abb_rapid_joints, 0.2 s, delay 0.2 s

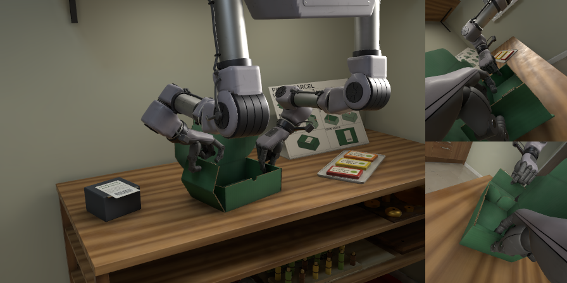R joints -17 -7 103 35 -83 -90, 270 -113 56, 2 8 -100, 11 99 8, 0, tips 15 48 124, 22 67 125, 5 45 63, -12 43 56, -28 40 51. L joints -23 3 116 53 -85 -82, 254 129 120, 4 -23 -97, -12 96 -24, 30, tips 16 -15 108, 24 -77 110, 5 -43 75, -11 -40 66, -27 -38 60. Torso joints 611. Base. Camera -748 745 525, 81 -52 -27, -54 -84 -3
T_ROB_R: MoveAbsJ [-17.1,-6.7,102.7,35.5,-83.0,-89.7], vmax, fine, tool0;
T_ROB_R: g_MoveTo 0.0;
T_ROB_R: Set_thumb [14.6,48.3,124.0];
T_ROB_R: Set_index [22.3,67.1,124.6];
T_ROB_R: Set_middle [5.0,45.2,62.9];
T_ROB_R: Set_ring [-11.8,43.3,55.9];
T_ROB_R: Set_little [-27.8,40.3,51.3];
T_ROB_L: MoveAbsJ [-22.7,3.5,116.3,53.2,-85.2,-82.0], vmax, fine, tool0;
T_ROB_L: g_MoveTo 29.8;
T_ROB_L: Set_thumb [15.9,-15.4,108.2];
T_ROB_L: Set_index [23.6,-77.0,110.1];
T_ROB_L: Set_middle [5.0,-43.5,74.7];
T_ROB_L: Set_ring [-11.3,-40.0,66.5];
T_ROB_L: Set_little [-27.0,-37.6,59.8];
Set_torso [610.7];
Set_base [0.0,0.0,0.0];

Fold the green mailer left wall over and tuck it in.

T_ROB_R: MoveAbsJ [-17.0,-6.8,102.1,35.4,-82.8,-89.7], vmax, fine, tool0;
T_ROB_R: Set_thumb [17.6,60.3,119.7];
T_ROB_R: Set_index [22.2,63.1,123.5];
T_ROB_R: Set_middle [5.0,44.7,62.4];
T_ROB_R: Set_ring [-11.7,42.8,56.1];
T_ROB_R: Set_little [-27.5,39.9,51.7];
T_ROB_L: MoveAbsJ [-21.2,-2.8,112.5,56.2,-85.2,-85.8], vmax, fine, tool0;
T_ROB_L: g_MoveTo 29.5;
T_ROB_L: Set_thumb [15.3,-16.3,108.3];
T_ROB_L: Set_index [23.8,-76.7,109.9];
T_ROB_L: Set_middle [5.0,-43.5,74.8];
T_ROB_L: Set_ring [-11.3,-40.2,66.1];
T_ROB_L: Set_little [-27.1,-37.6,59.9];
